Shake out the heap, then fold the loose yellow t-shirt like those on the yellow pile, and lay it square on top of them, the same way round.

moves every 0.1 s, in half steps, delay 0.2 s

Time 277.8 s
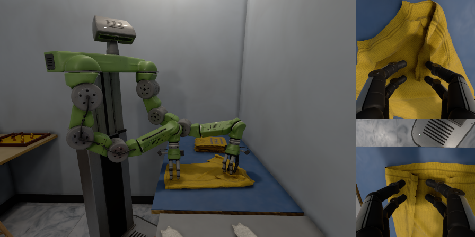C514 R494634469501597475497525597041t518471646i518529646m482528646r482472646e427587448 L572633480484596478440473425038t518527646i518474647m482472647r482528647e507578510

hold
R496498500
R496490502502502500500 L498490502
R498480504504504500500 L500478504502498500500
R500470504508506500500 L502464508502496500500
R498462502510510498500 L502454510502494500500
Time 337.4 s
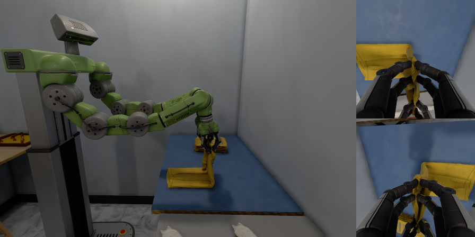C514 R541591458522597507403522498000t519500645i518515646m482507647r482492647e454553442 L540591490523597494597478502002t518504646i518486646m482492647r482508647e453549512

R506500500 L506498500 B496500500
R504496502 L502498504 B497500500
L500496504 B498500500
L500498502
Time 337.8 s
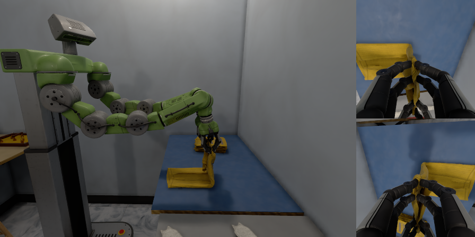C514 R542591458522597507403522498000t519500645i518515646m482507647r482492647e454551442 L541591490522597494597478502002t518504646i518486646m482492647r482508647e453548512

R498498500
hold
L496500500
hold
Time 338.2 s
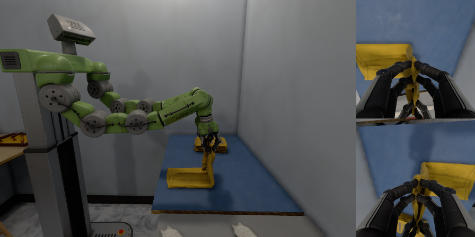C514 R542591458522597507403522498000t519500645i518515646m482507647r482492647e454551442 L541591490523597494597477502002t518504646i518486646m482492647r482508647e453547512

hold
hold
hold
hold
R490500500500500498500 L490500502500500498500
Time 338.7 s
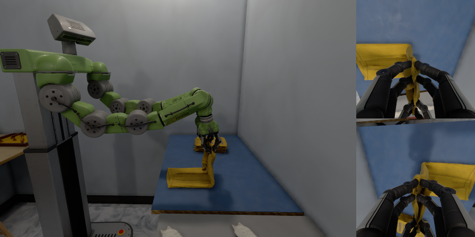C514 R542591458522597507403523498000t519500645i518515646m482507647r482492647e454551442 L541591490523597494597477502002t518504646i518486646m482492647r482508647e453547512

R482502499500500496500 L482502501500500496500
R472506501500500494500 L474506499500500494500
R464508501500500492500 L466508499500500492500
R456514499500502490500 L458512501500502490500i500556446
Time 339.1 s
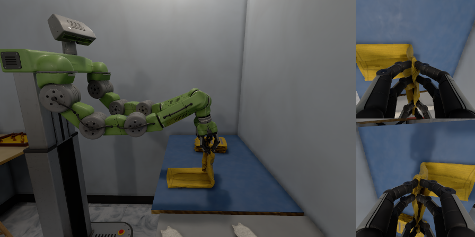C514 R539592458525597508403525498000t519500645i518515646m482507647r482492647e450556442 L538592490525597494597475502002t518504646i518486646m482492647r482508647e450552512

R454516498500502490500 L454514500500502488500
R452518500500500490500 L454518498500500488500
R454520500500500490500 L456520501500500490500
R454524500500500490500i500444447 L456522501500500490500
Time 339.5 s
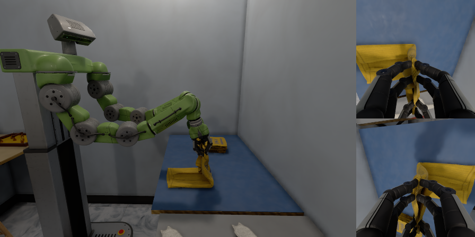C514 R530595458532594508405533498000t519499645i518515646m482507647r482492647e440567441 L530595490533594493594467501002t518504646i518487646m482492647r482508647e439564513

R456522501498500490500 L456522501500500490500
R458524499498500490500 L458524501500500490500
R458526499500502490500 L458526501500500490500
R460530501500502490500 L460530501500500490500
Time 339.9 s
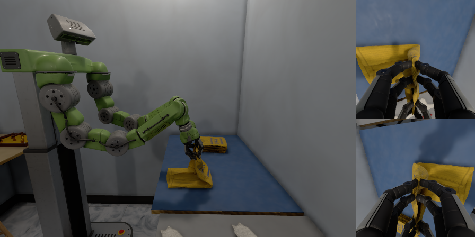C514 R521600458540591507408540498000t519499645i518515646m482507647r482492647e429577440 L521600490540591494592460501002t518504646i518487646m482492647r482508647e428574515

R462532501500500490500m500444439 L462532499500500490500
R462532501500500490500 L462532499500500490500
R462534499500500492500 L462534501500500490500
R464532501500500492500 L464532501500500490500
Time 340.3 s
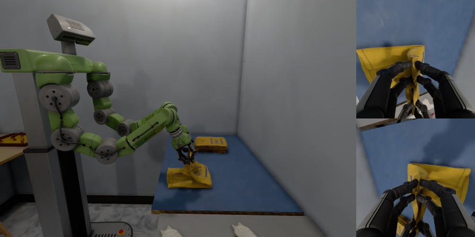C514 R513606458547588507412547499000t519499645i518515646m482507647r482492647e417586439 L513606490547588494588453501002t518504646i518487646m482492647r482508647e417583517

R464532499500500490500 L464534501500500492500
R464532499500500490500 L462532501500500492500
R462532499500500492500 L462532501500500490500
R462532501500500492500 L462532499500500490500
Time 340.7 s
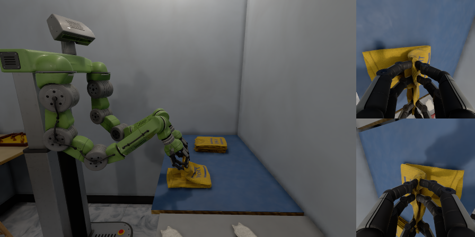C514 R506614457552585507415553499000t519499645i518514646m482507647r482492647e405592437 L506614490552585494585448501002t518505646i518487646m482492647r482508647e406590520

R462532501500500490500 L462534499500500492500
R462532501500500490500 L464532501500500492500
R462532499500500492500 L462532501500500492500
R464532499500500492500 L462532501500500490500
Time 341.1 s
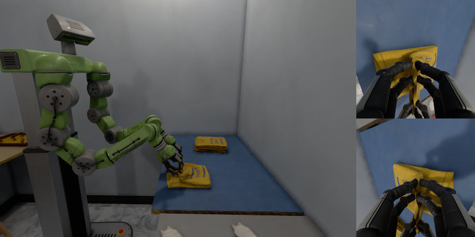C514 R498620458558581508419558499000t519499645i518514646m482507647r482492647e392597434 L498621490558582494582442501002t518505646i518487646m482492647r482508647e395595523

R464532501500500492500 L464532501500500490500
R466530501500500492500 L468528499500500492500
R472524499500500494500 L470526501500500494500
R478518499500500496500 L478520501
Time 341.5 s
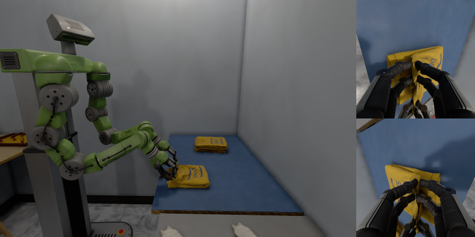C514 R491627457562578508422562499000t519499645i518514646m482507647r482492647e381599431 L491627490563578494578437501002t518505646i518487646m482492646r482508647e385598527

R484514499500500496500 L484514499500500498500
R492506500 L492506500500500498500
hold
hold
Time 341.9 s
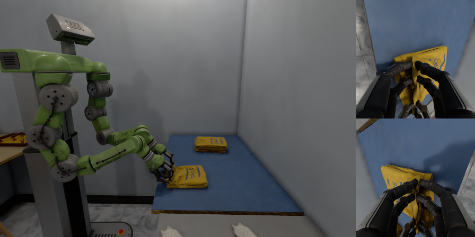C514 R488630457564576508424565499000t519499645i518514646m482507647r482492647e376600430 L488630490564577494577436501002t518505646i518487646m482492646r482508647e381599529

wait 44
R500494500t500537467i500445451m500446443r500555443 L500494500t500459465i500554450m500554445r500446444
R502492500t500516487i500464478m500464473r500536473 L502490500t500481486i500535478m500535475r500464474
R502490500500500502500t500479502i500507500m500503497r500497497 L502490500t500518501i500493500m500496498r500504497
R498492500t500452503i500540501m500547500r500454500 L498494500t500548501i500458501m500454500r500546500
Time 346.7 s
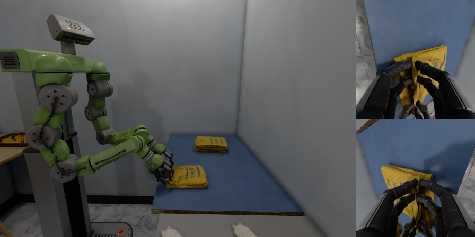C514 R489630457564576508424564499000t519498645i518514646m482507647r482492647e377600430 L488629490564576494577436501002t518505646i518487646m482492647r482508647e382598529

R496492500t500443500i500550500m500554498r500447498 L498494502498500500500t500554499i500450500m500446499r500553498
Ri500543500m500551498r500450498 L496494500498500502500i500456499m500450498r500550498
R496494502500500502500t500484497i500517498m500521497r500480497 L496492500500500502500t500514498i500482498m500479497r500520497
R496494502t500499500i500503499m500504499r500497499 L496494500500500502500t500499500i500497499m500497499r500503499
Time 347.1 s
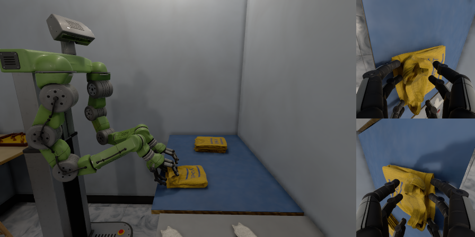C514 R488628457563577508423564499093t519445646i518554647m482553647r482446647e377599430 L488628490564577493577436501095t518557646i518446647m482447647r482554647e382598529

R496494500500500504500i500498500m500497501 L496494500500500502500t500496501i500503501m500503501
R494494500m500497501r500503501 L496494500500500504500m500503501r500497501
R494494500500500504500 L496494500
R494494500500500504500 L496494502500500504500
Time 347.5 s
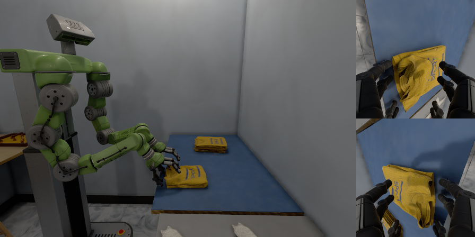C514 R488627457562578508421562499097t519443646i518557646m482557646r482443646e378599430 L488627489562578493578438501097t518556646i518443646m482443646r482557646e383598528

R494494500500500504500 L494494502500500504500
R494494500500500504500 L494494500500500504500
R494494500500500504500 L494494500500500506500
R494494502500500504500 L494494500500500506500
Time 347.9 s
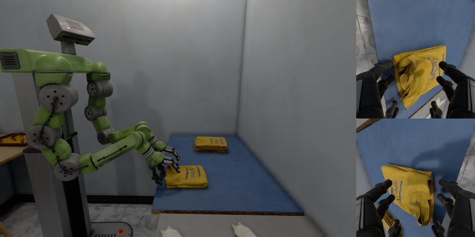C514 R487626457559580508420559499097t519443646i518557646m482556647r482444647e379599431 L487626490560580493580440501096t518556646i518444647m482444646r482556647e384597528

R492496502500500506500 L494496500500500504500
R492494502500500506500 L494496500500500504500
R492494500500500506500 L494494500500500506500
R494496500500500506500 L494494500500500506500
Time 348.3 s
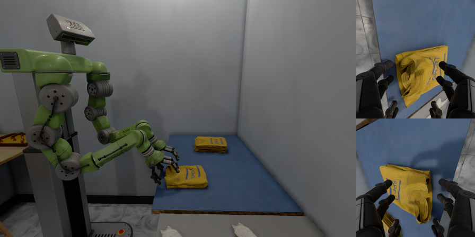C514 R486626458556582508417556499097t519443646i518557646m482556647r482444647e381598431 L486626490557582493582443501096t518556646i518444647m482444646r482556647e385597528

R494496500500500506500 L494496500500500506500
R494496500 L494496500500500506500
R492496500500500504500 L494494502
R492496500500500506500 L494496502502500504500
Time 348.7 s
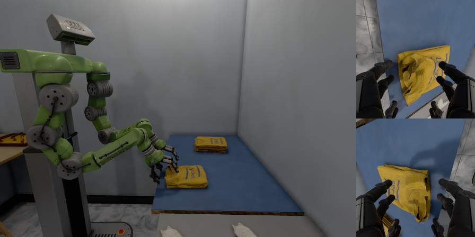C514 R485625457553585508415553499097t519443646i518557646m482556647r482444647e382598431 L485625489553585493585447501096t518556646i518444647m482444646r482556647e386596527

R494496502500500506500 L494496502502500506500
R496494502500500506500 L496496500500500506500
R494496500 L496496500500500506500
R494496500500500504500 L496496500500500504500
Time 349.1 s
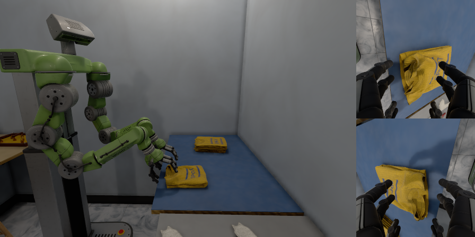C514 R483624458549587508413549499097t519443646i518557646m482556647r482444647e383597432 L484624490550586494587450501096t518556646i518444647m482444646r482556647e388595526

R494496500500500504500 L496496500500500504500
R494496500500500504500 L496496500500500504500
R496496500500500504500 L496496500500500504500
R496496500500500504500 L496496500500500504500
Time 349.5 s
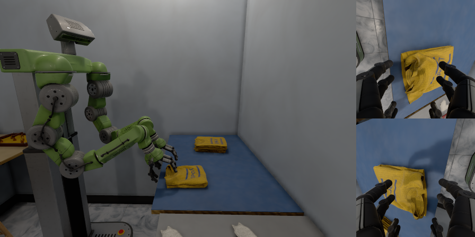C514 R482624457547588508412547499097t519443646i518557646m482556647r482444647e384596432 L483624490547588494588453501096t518556646i518444647m482444646r482556647e389595526

R496496500500500504500
R496496500 L498496502500500502500
R496496502500500502500 L496496502500500502500
R494498502 L494496500
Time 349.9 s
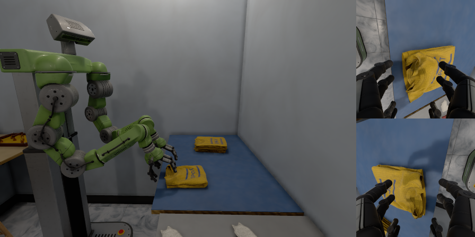C514 R482623457544589508410544499097t519443646i518557646m482556647r482444647e385596432 L483623490545589493589455501096t518556646i518444647m482444646r482556647e390594525

R492498500 L492498500
R492498500 L494498500
L496500500
hold
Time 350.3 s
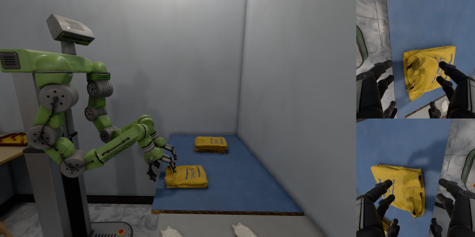C514 R481623457544590508410544499097t519443646i518557646m482556647r482444647e385596432 L482623490544589493590456501096t518556646i518444647m482444646r482556647e389594525

L498500500500500502500
hold
hold
Rt500497500i500503500m500503500r500496500 Lt500504500i500496500m500496500r500504500
